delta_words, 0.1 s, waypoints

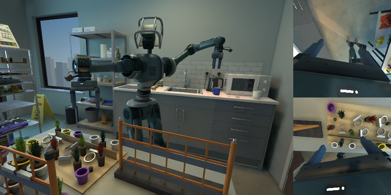R -285 196 663, 6 99 -13, -99 7 13, 110. L 582 -3 1225, 0 100 0, -70 0 -71, 110. Base. Camera 482, 1 22 98, 100 -3 0

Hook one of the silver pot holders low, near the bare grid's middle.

R left 56 down 6 away 22 tipaway 5 cw 11 tipleft 3 L right 0 B500500500
